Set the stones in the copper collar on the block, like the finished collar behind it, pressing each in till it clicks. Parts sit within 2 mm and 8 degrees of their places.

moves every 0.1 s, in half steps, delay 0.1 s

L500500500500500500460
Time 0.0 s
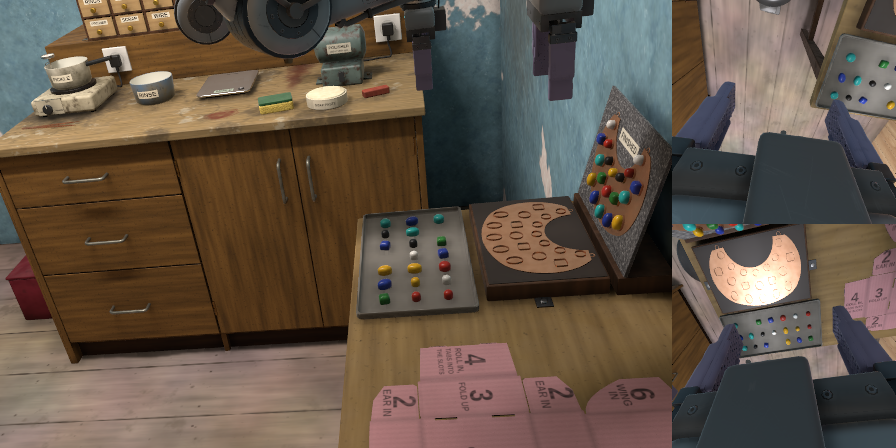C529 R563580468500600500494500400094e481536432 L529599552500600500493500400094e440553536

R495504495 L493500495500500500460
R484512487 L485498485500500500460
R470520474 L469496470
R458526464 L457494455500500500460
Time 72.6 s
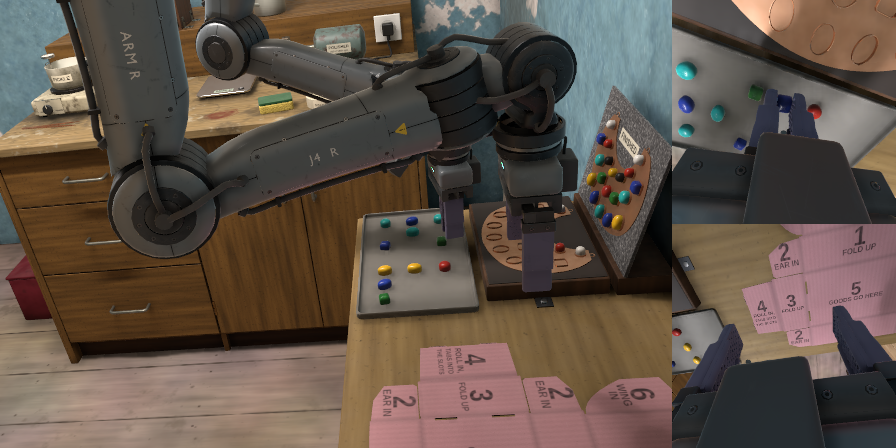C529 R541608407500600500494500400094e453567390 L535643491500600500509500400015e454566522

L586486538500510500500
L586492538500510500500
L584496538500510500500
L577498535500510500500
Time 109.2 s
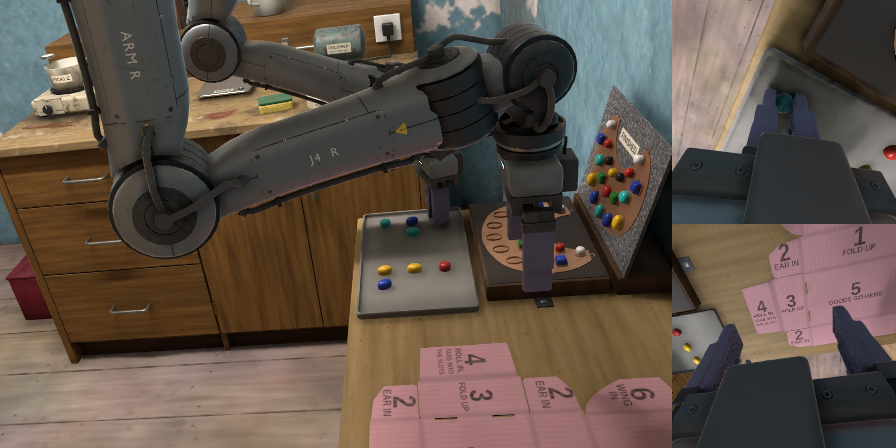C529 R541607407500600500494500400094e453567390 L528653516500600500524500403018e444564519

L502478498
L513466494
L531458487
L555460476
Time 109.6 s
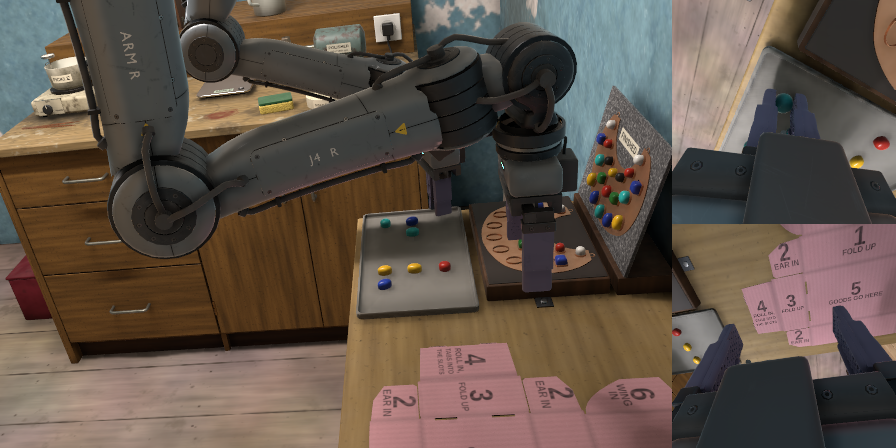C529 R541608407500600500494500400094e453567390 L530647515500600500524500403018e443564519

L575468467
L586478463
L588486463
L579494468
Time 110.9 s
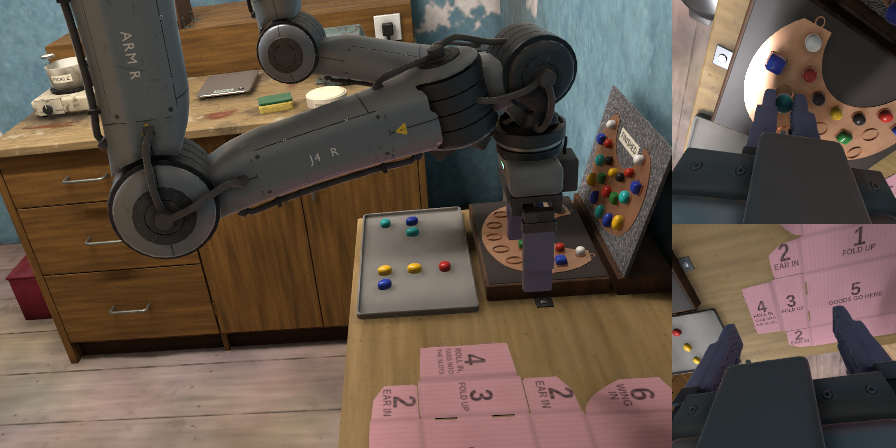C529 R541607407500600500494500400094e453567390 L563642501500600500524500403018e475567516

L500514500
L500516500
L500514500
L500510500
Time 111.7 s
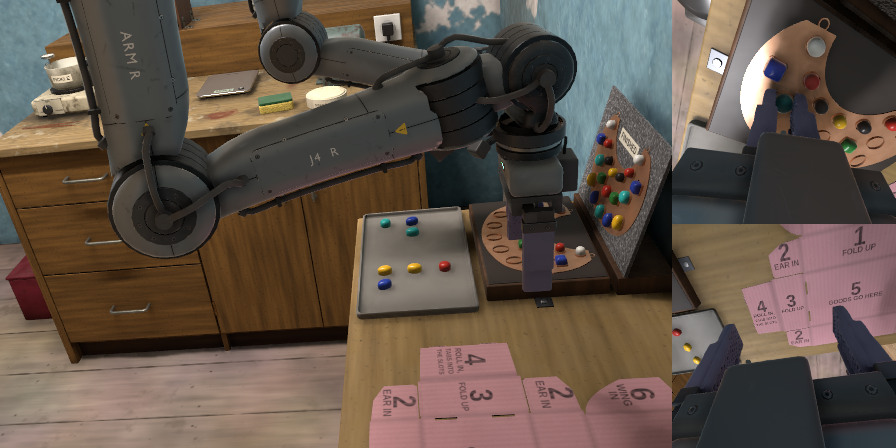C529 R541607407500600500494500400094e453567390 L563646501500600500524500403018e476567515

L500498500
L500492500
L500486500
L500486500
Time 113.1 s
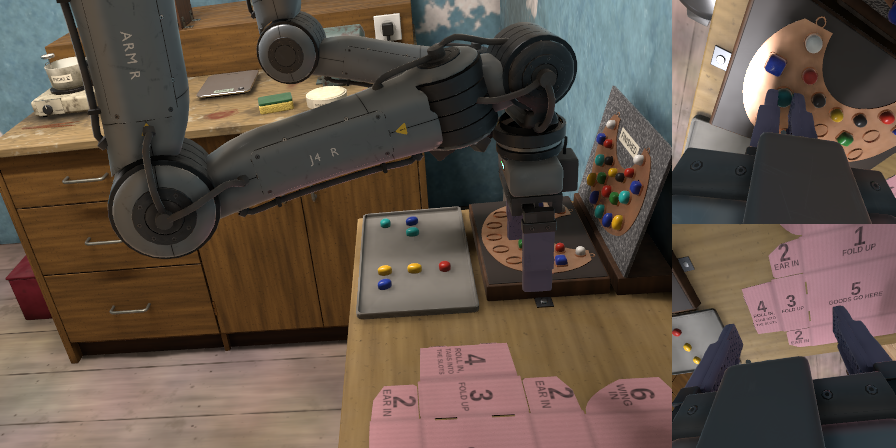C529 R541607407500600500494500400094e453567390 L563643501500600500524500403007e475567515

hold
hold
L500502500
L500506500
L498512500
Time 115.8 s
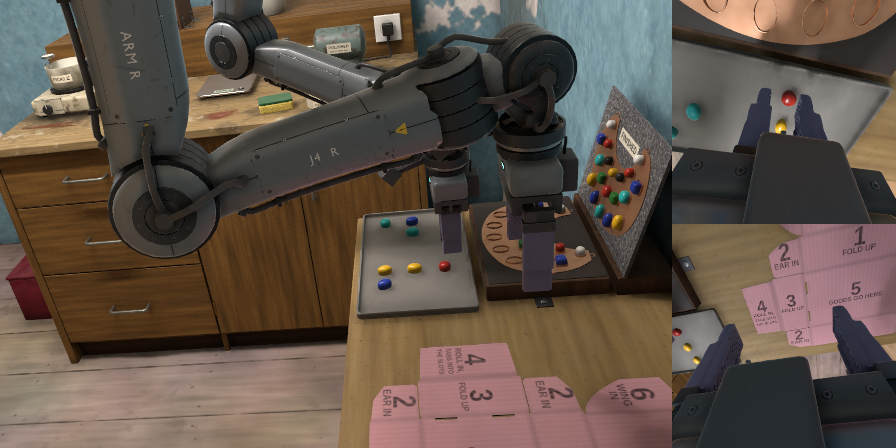C529 R541607407500600500494500400094e453567390 L528645479500600500496500400027e454566525

L494512497
hold
L500502500
hold
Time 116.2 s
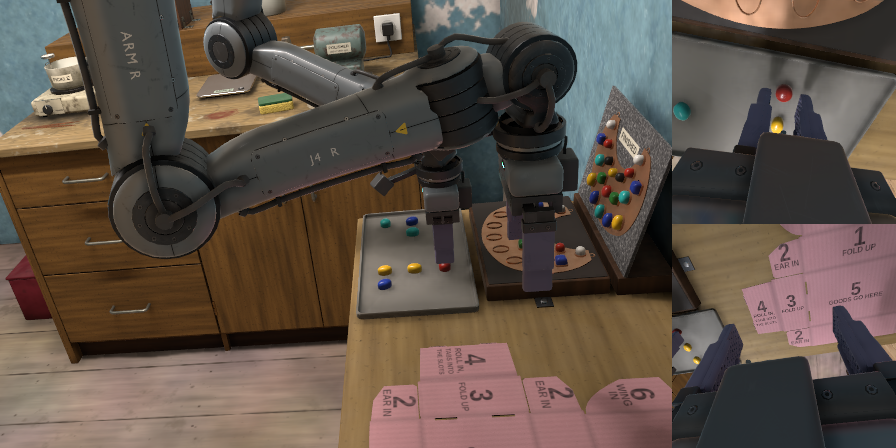C529 R541607407500600500494500400094e453567390 L525648477500600500493500400027e454566526

hold
L500508500
L500516500
L500520500
L500520500
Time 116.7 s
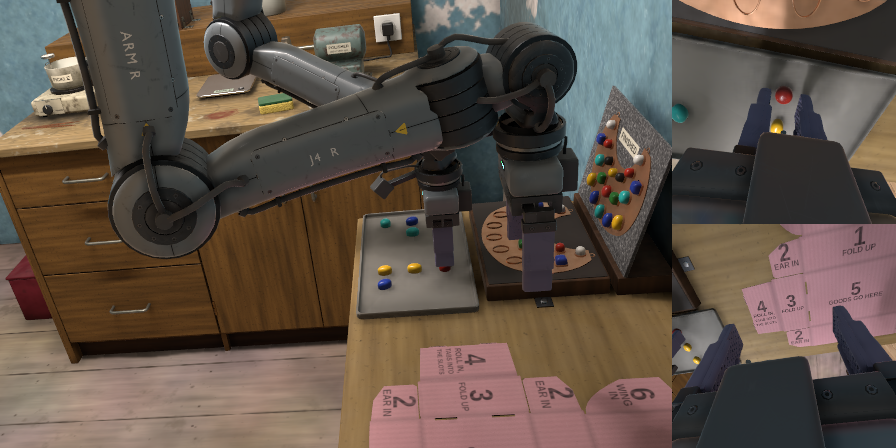C529 R541607407500600500494500400094e453567390 L525649477500600500493500400027e454566525

L500514500
L502508500
hold
hold
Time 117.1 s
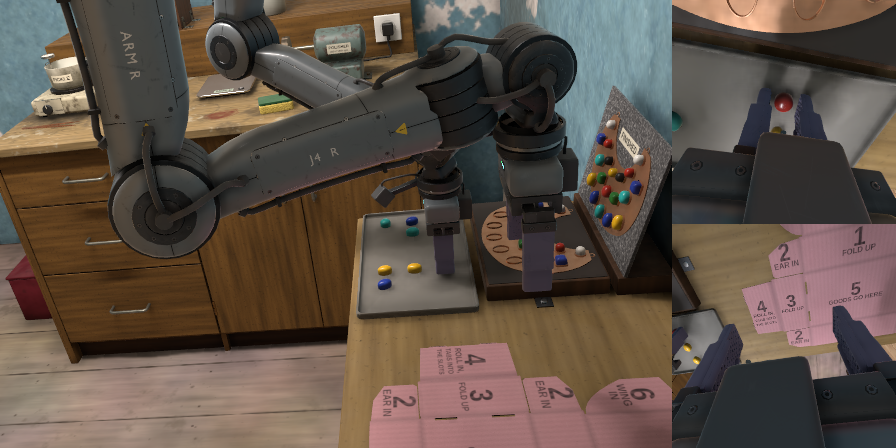C529 R541607407500600500494500400094e453567390 L525653477500600500493500400027e455566525

L500500500500500500473
hold
hold
hold
L500498498
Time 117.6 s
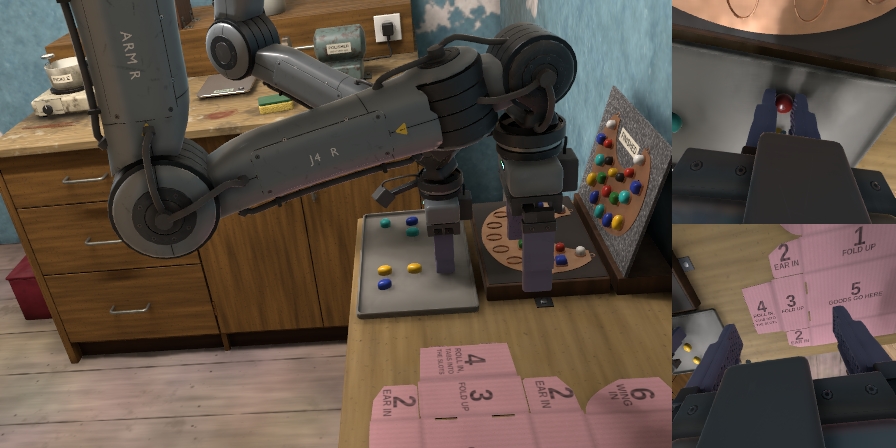C529 R541607407500600500494500400094e453567390 L526653478500600500493500400018e455566524

L500488498
L502474500
L515462507
L537454511
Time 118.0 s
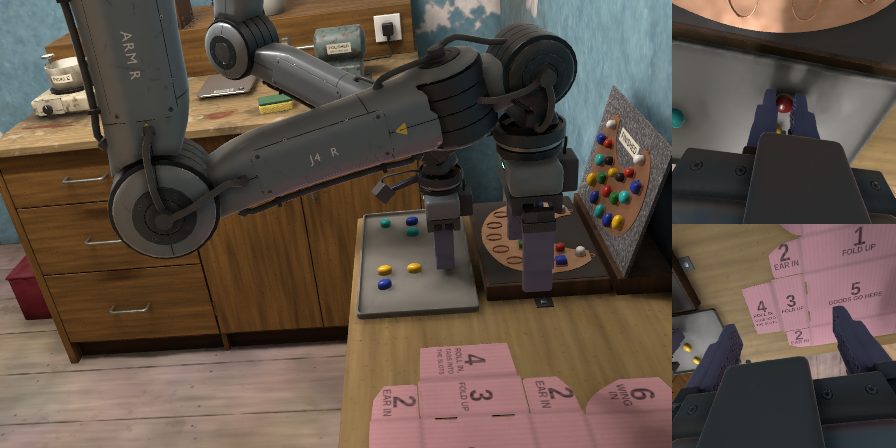C529 R541607407500600500494500400094e453567390 L526650477500600500493500400017e454566525

L568458517
L589468523
L591482523
L582492521
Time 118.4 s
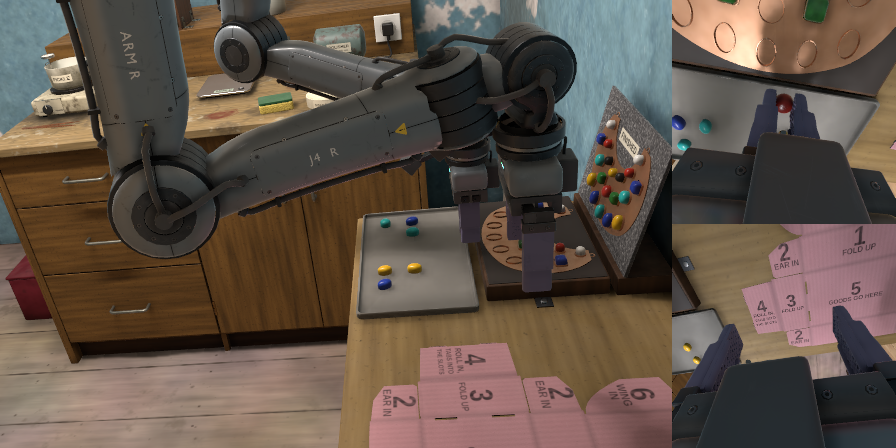C529 R541608407500600500494500400094e453567390 L539641481500600500493500400017e460567521

L564500518
L548506513
L529508507
L514506503
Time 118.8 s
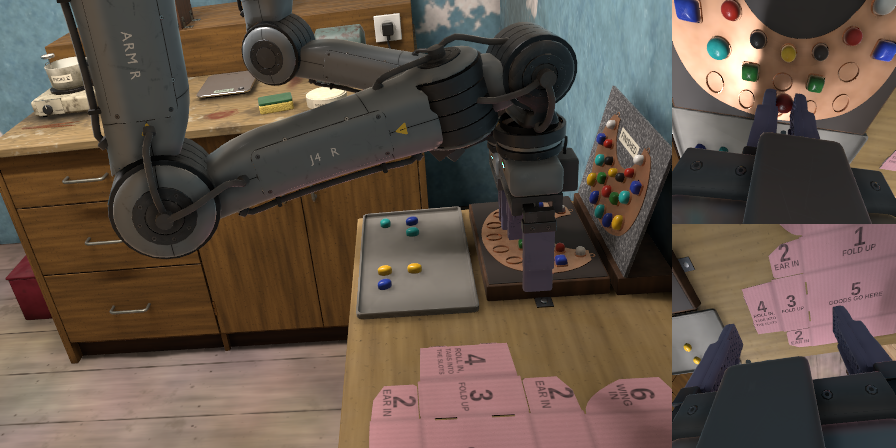C529 R541607407500600500494500400094e453567390 L555641485500600500493500400017e472568516

hold
L500502500
hold
hold
L500506502
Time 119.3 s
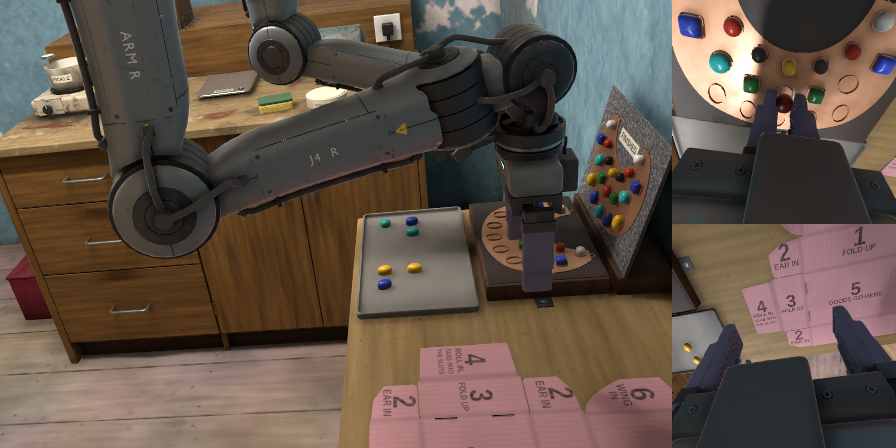C529 R541607407500600500494500400094e453567390 L556642485500600500493500400017e473568516

L500514502
L500516500
L500514498
L500510500
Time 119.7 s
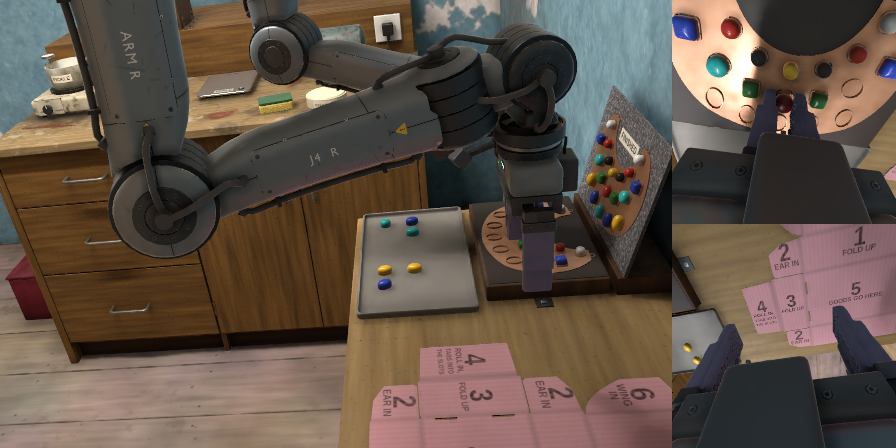C529 R541607407500600500494500400094e453567390 L556645485500600500493500400017e473568516

L500506500500500500510
L500504500500500500506
hold
hold
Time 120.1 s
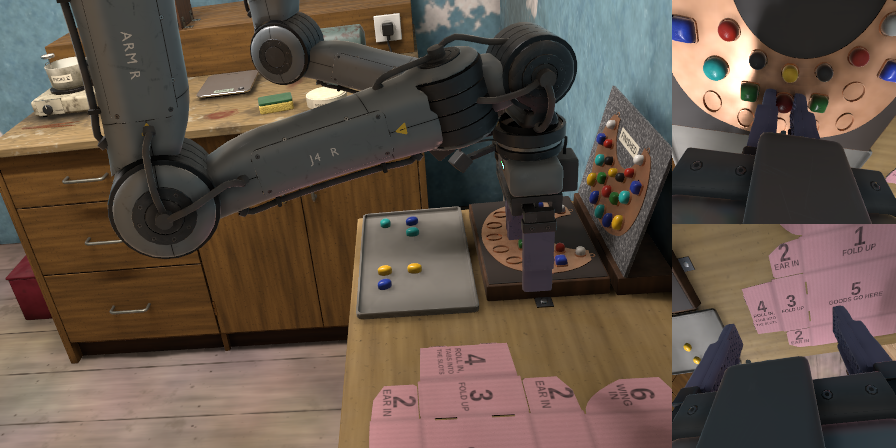C529 R541607407500600500494500400094e453567390 L556646485500600500493500400017e474568516

hold
hold
L500498500
L500492500
L500486500
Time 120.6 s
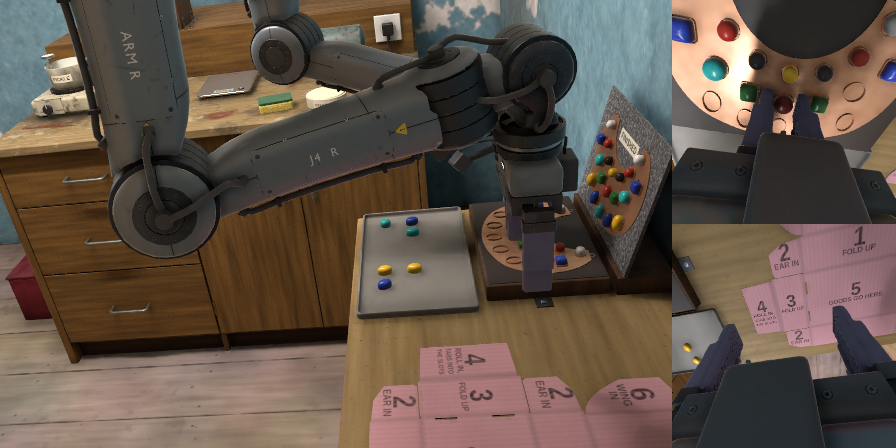C529 R541607407500600500494500400094e453567390 L556646485500600500493500400023e474568516

L500486502
L500490500
L500494500
L500498500
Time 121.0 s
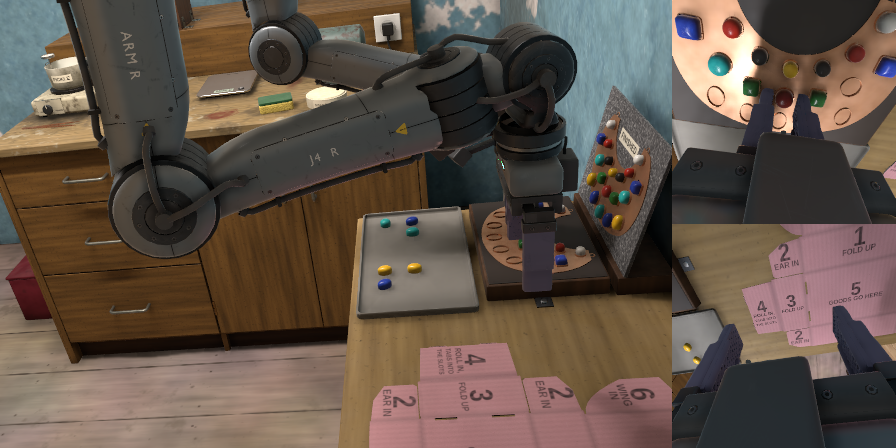C529 R541607407500600500494500400094e453567390 L556643485500600500493500400023e473568516

hold
L500500500500500500477
hold
hold
hold
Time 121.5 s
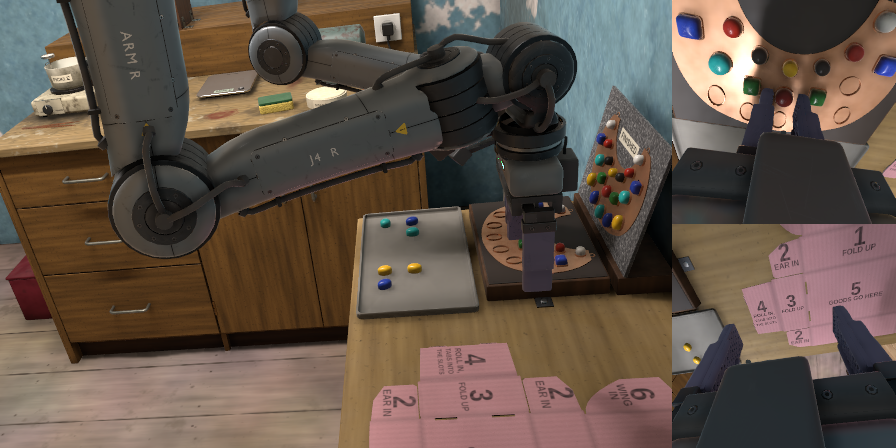C529 R541607407500600500494500400094e453567390 L556643485500600500493500400021e473568516

hold
hold
L500502500
L500506500
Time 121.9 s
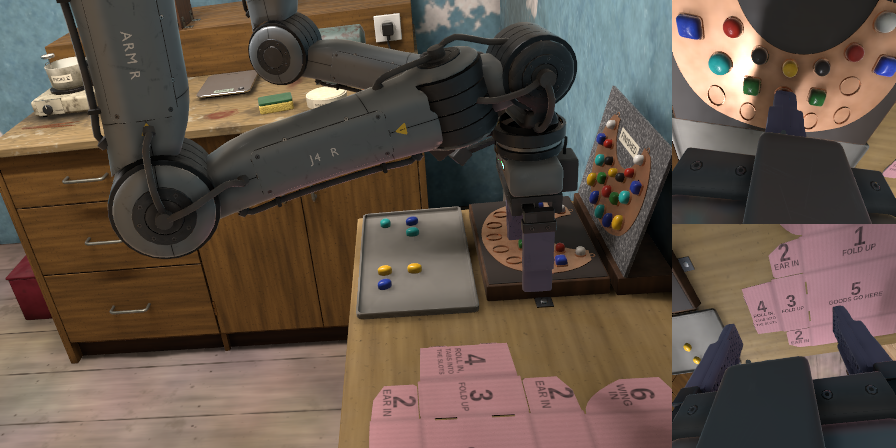C529 R541607407500600500494500400094e453567390 L556643485500600500493500400000e473568516

L498512500
L496516501
L491524502
L489532504
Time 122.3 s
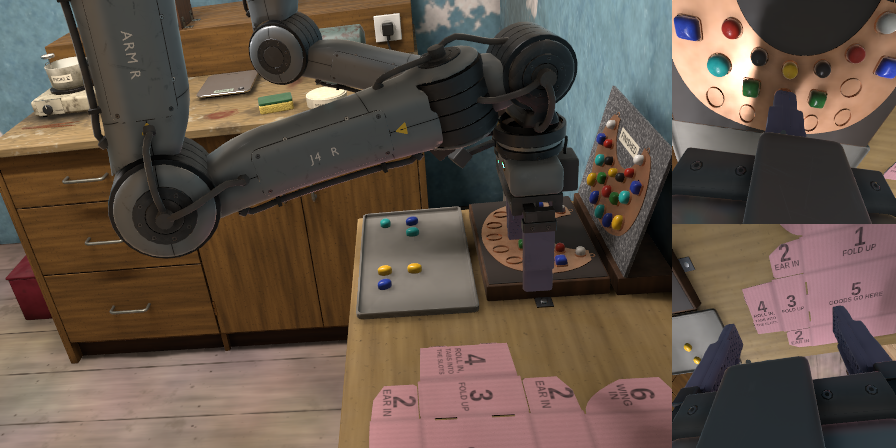C529 R541607407500600500494500400094e453567390 L556644485500600500493500400000e473568516

L487536504
L487538504
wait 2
L493516503
L496496501500500502527
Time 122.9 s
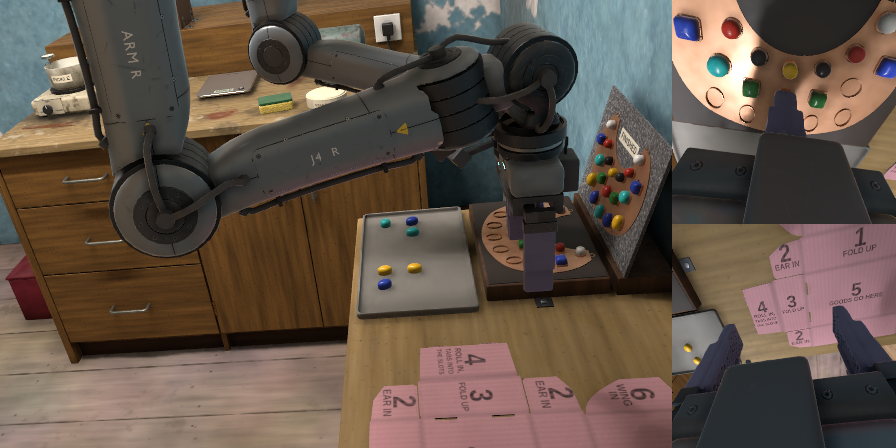C529 R541608407500600500494500400094e453567390 L556644485501600500493500400000e472568516

L486488510500504502500
L472484519500506500500
L451490532500508500500
L434494539500512500500
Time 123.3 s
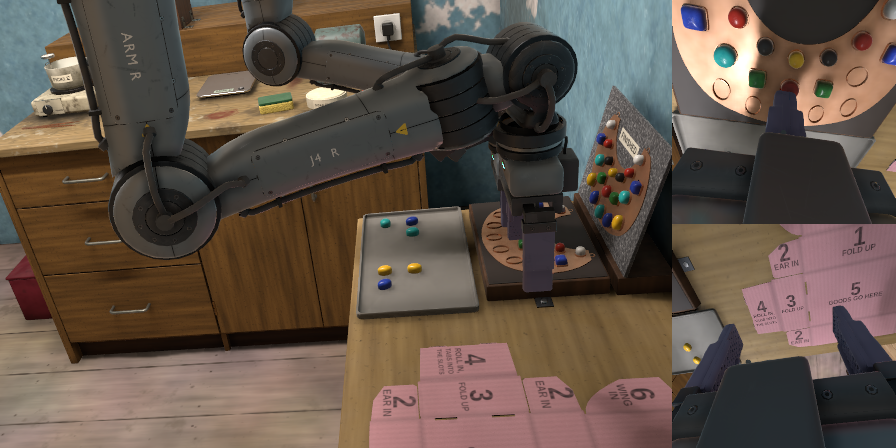C529 R541607407500600500494500400094e453568390 L553642487500600500491500400000e469568517

L422498547500512500500
L417502554500512500500
L413504555500514500500
L413506555502514500500
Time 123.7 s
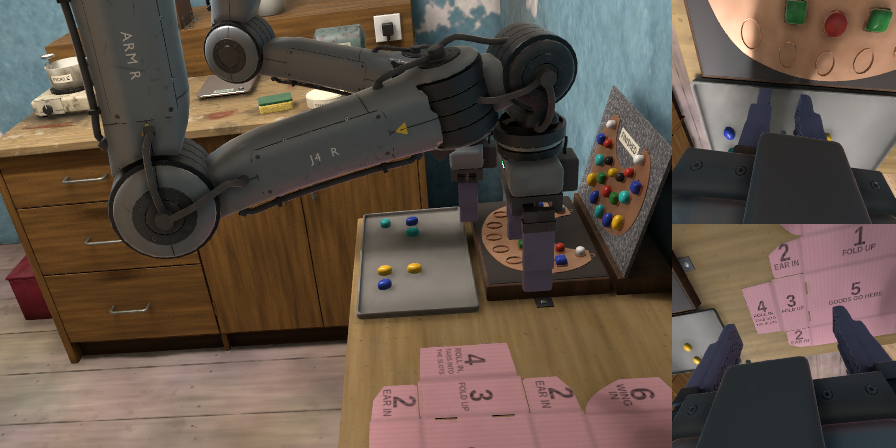C529 R541607407500600500494500400094e453567390 L536641498500600499482499402027e452566522

L413508555502514500500
L415510553500514500500e424466525
L422514547500512500500
L433516543500512500500
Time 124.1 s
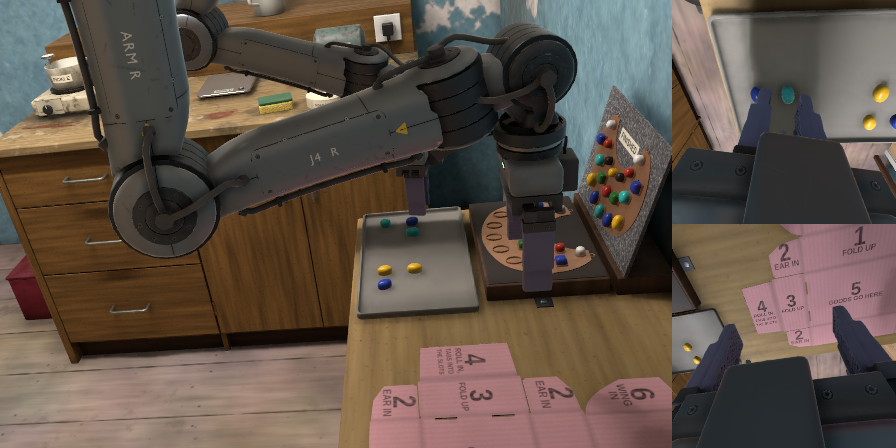C529 R541607407500600500494500400094e453567391 L517642510500600500471500404027e433559528

L449518533500510500500
L463518522500508500500
L479516512
L491512506
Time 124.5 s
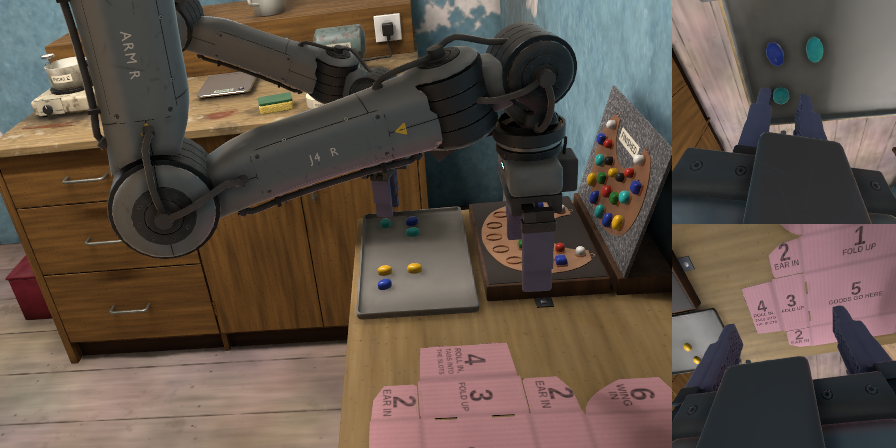C529 R541607407500600500494500400094e453567390 L505646517500600500464500407027e424553533

hold
hold
hold
L500508498
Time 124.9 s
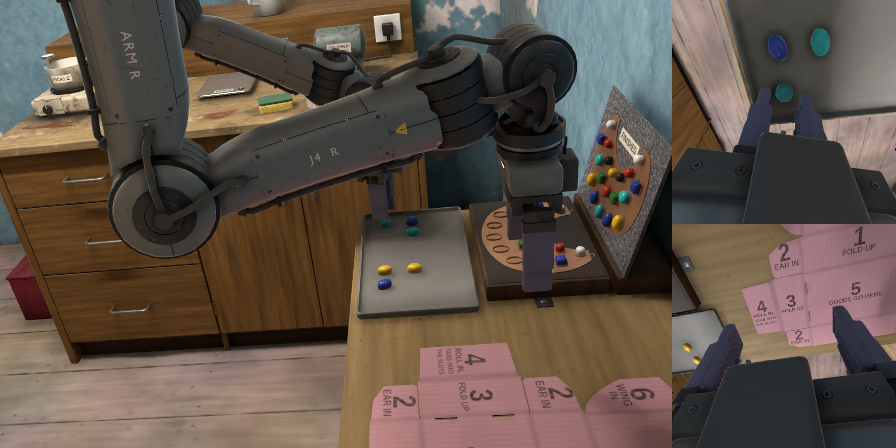C529 R541607407500600500494500400094e453567390 L504648518500600500464500407027e425553533

L502518498
L502520500
L500518502
L498514502
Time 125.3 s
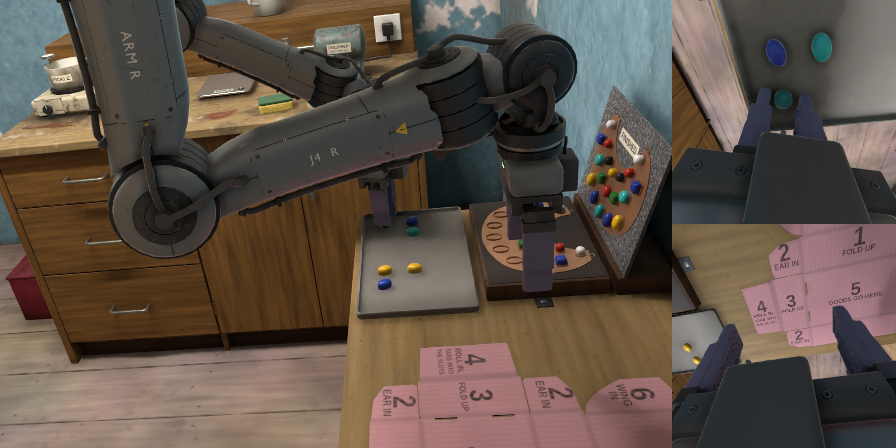C529 R541607407500600500494500400094e453567390 L504651518500600500464500407027e426554534

L500510500
hold
hold
L500500500500500500473
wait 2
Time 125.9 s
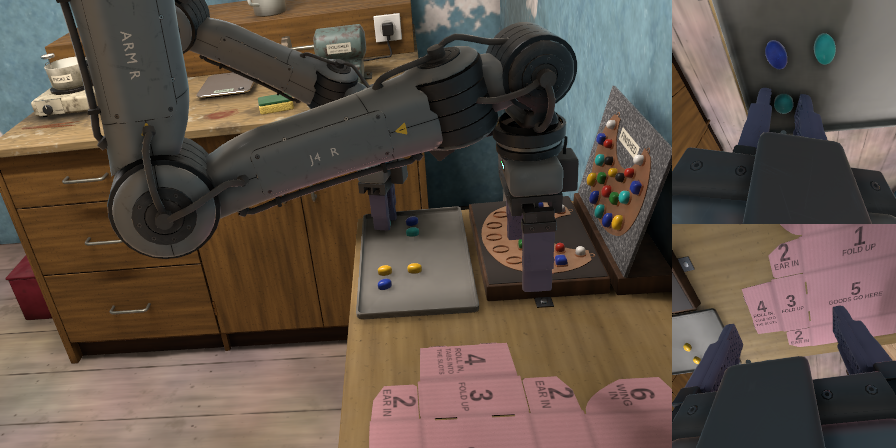C529 R541607407500600500494500400094e453567390 L504653518500600500464500407027e427554534

hold
hold
hold
L500498500
L500488500
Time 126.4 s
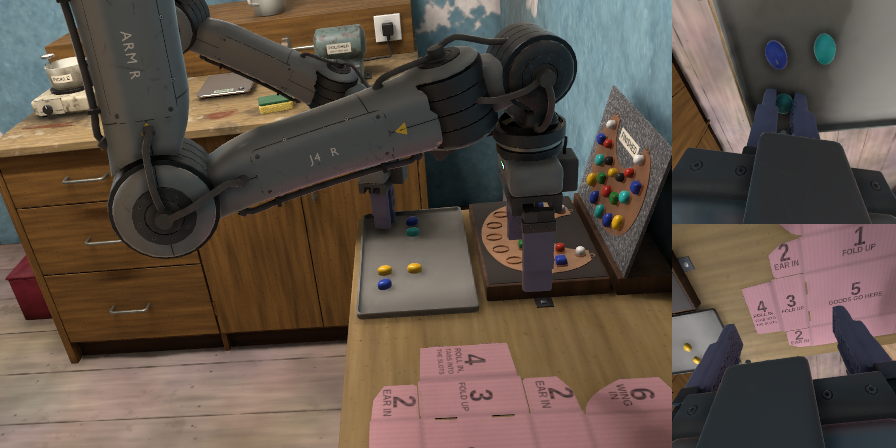C529 R541607407500600500494500400094e453567390 L504653518500600500464500407017e427555534

L502476498
L515468486
L532464471
L553468453
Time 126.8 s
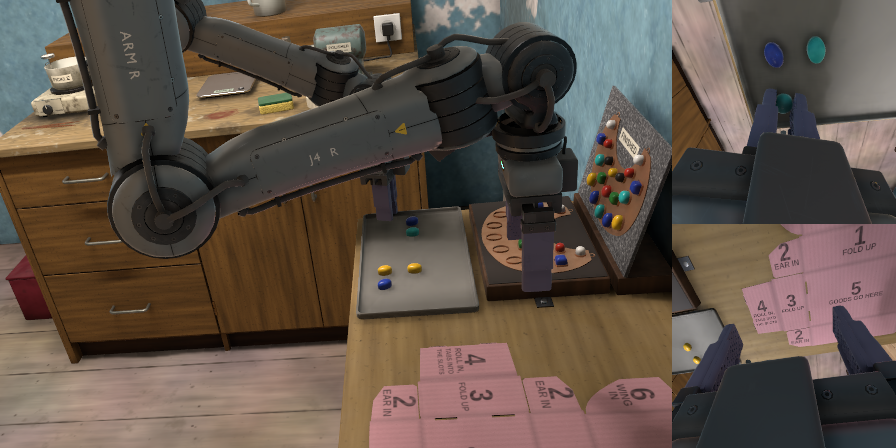C529 R541608407500600500494500400094e453567390 L506647516500600500464500407017e426554533

L568474441
L577480437
L577486435
L576490433
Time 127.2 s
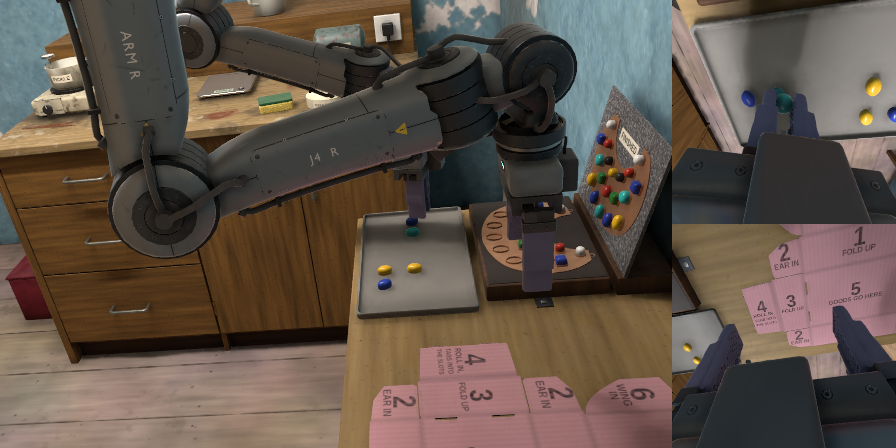C529 R541607407500600500494500400094e453567390 L521642503500600500464500407017e437560530

L576492433
L575494435
L577496435
L575498435
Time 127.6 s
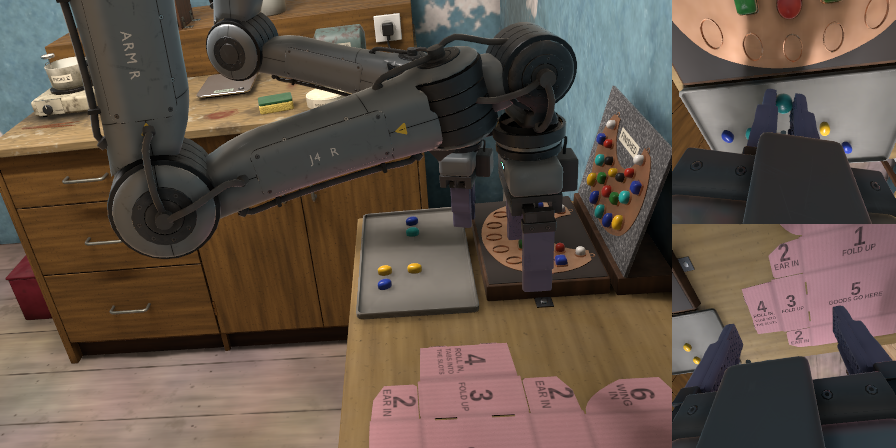C529 R541607407500600500494500400094e453567390 L538640488500600500464500407017e455566525

L575498435
L568500441
L558502448
L546504460
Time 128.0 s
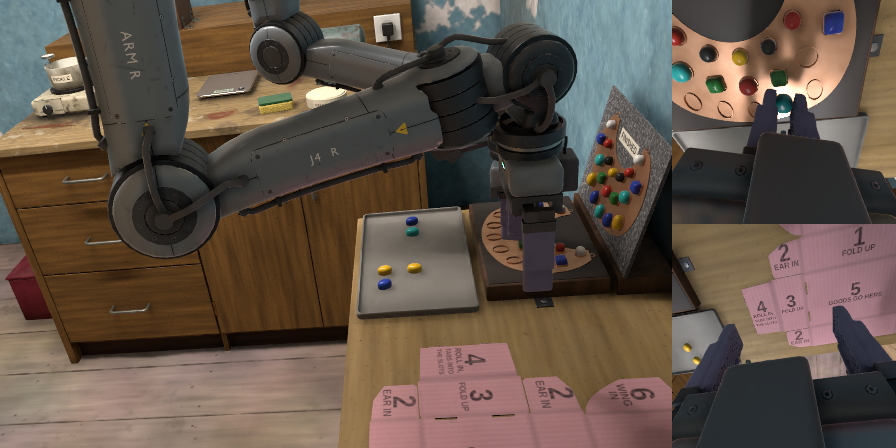C529 R541607407500600500494500400094e453567390 L555641473500600500464500407017e477567514

L536506470
L522506482
L510504490
hold
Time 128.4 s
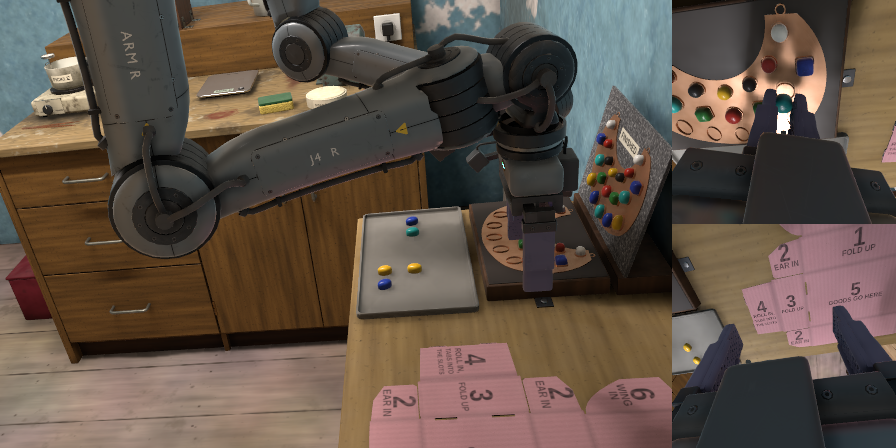C529 R541607407500600500494500400094e453567390 L560642469500600500464500407017e483566511

hold
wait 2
L500508500
L500514500
L500514500
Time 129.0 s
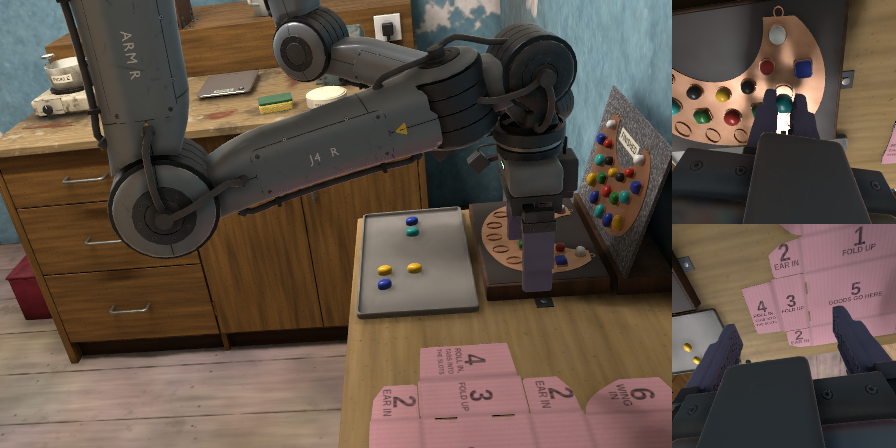C529 R541607407500600500494500400094e453567390 L560642468500600500464500407017e483566511

L500514500
L500512500
L500506500500500500510
L500502500500500500506
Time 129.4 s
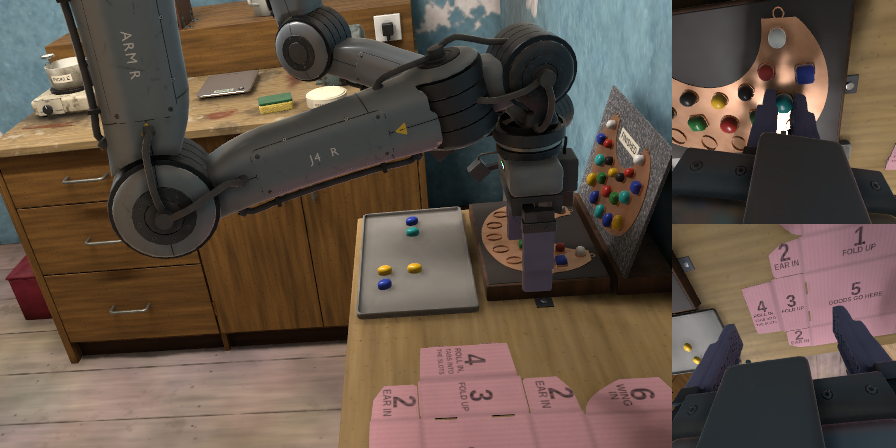C529 R541607407500600500494500400094e453567390 L560645468500600500464500407017e484566511

hold
hold
hold
L500494500
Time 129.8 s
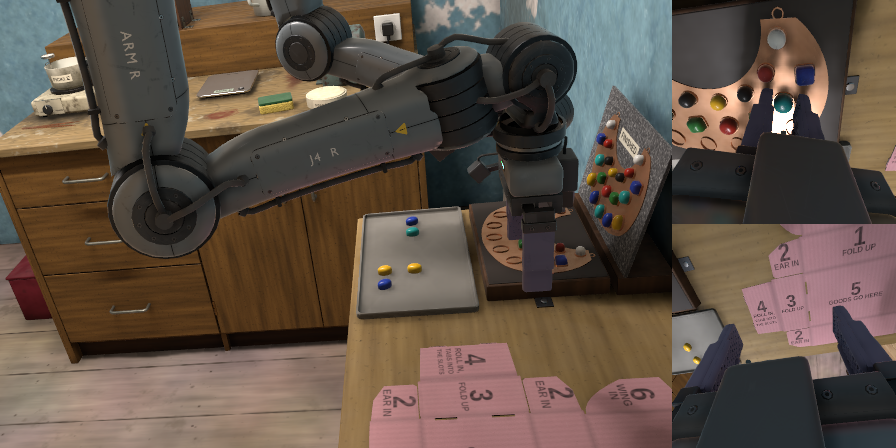C529 R541607407500600500494500400094e453567390 L560646468500600500464500407023e484566511

L500486500
L500486502
L500490502
L500494500
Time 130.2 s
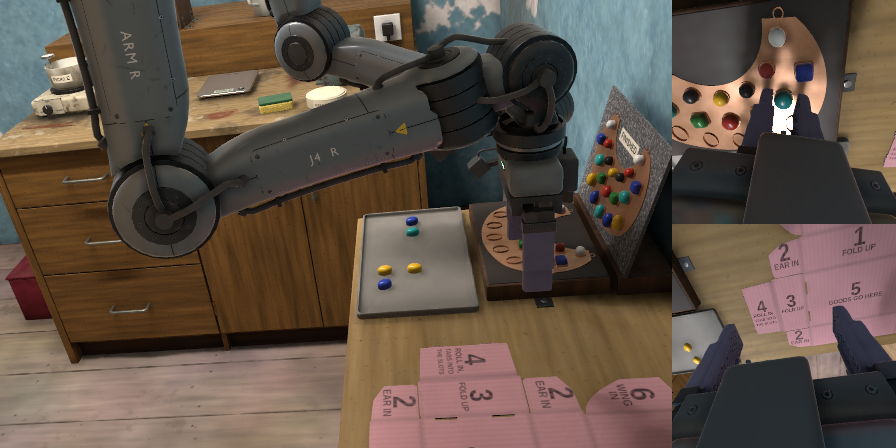C529 R541607407500600500494500400094e453567390 L561643468500600500464500407023e484566511

hold
hold
L500500500500500500477
hold
hold
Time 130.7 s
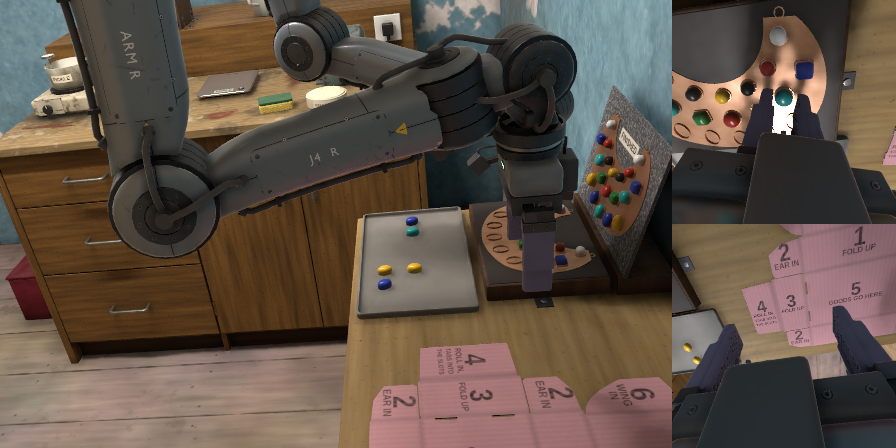C529 R541607407500600500494500400094e453567390 L560643469500600500464500407023e484566511

hold
hold
hold
L500502500
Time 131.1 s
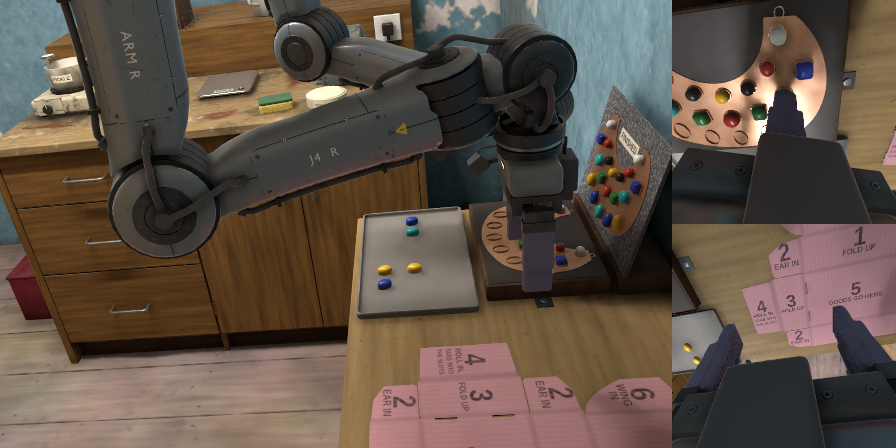C529 R541607407500600500494500400094e453567390 L560643469500600500464500407000e484566511

L500506500
L498512500
L496516501
L491524502
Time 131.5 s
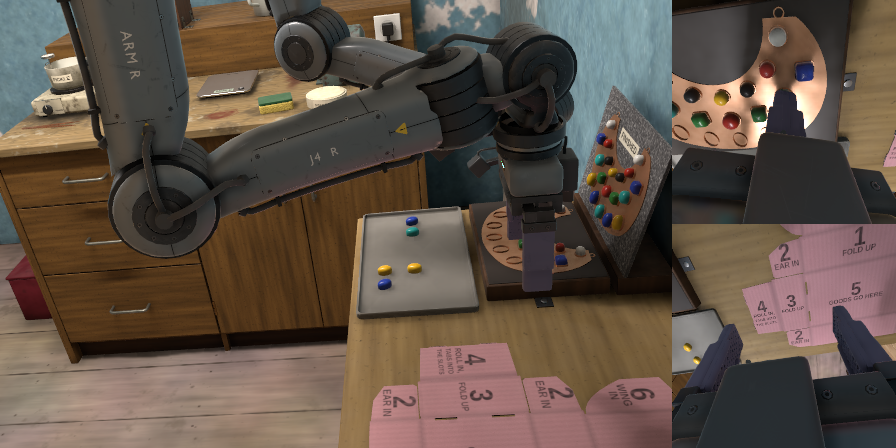C529 R541607407500600500494500400094e453567390 L561643468500600500464500407000e484566511

L489532504
L489538506
L489538506
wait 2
L493516503
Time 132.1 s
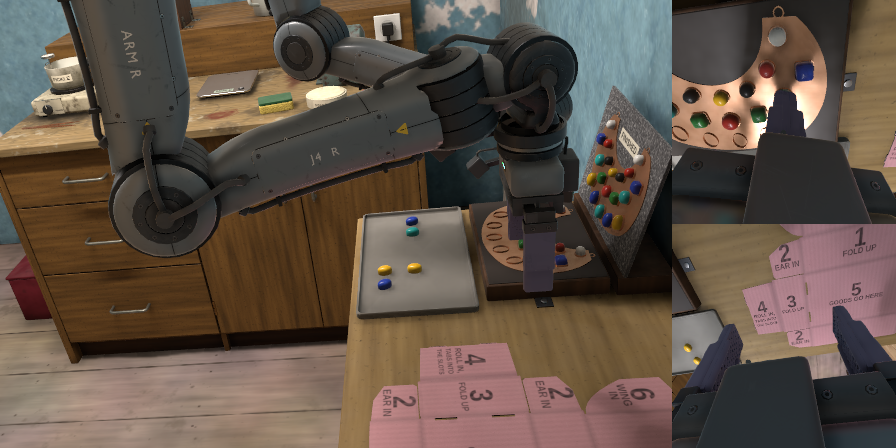C529 R541608407500600500494500400094e453567390 L560644468501600500464500407000e483566511

L496496501500500502524
L485488503500496502500
L471484505500492500500
L445488510500490498500
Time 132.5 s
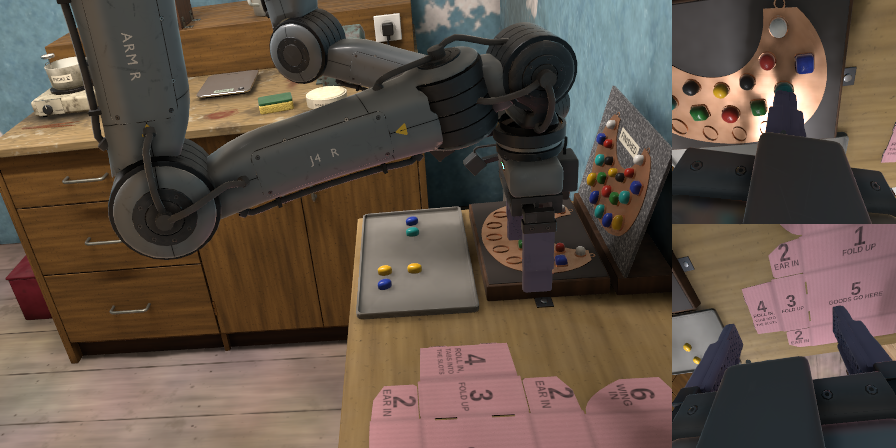C529 R541607407500600500494500400094e453568390 L558642469499600500466499406000e482567511

L426494515500488500500
L411500518500486500500
L407502519500484500500
L401508520500484500500
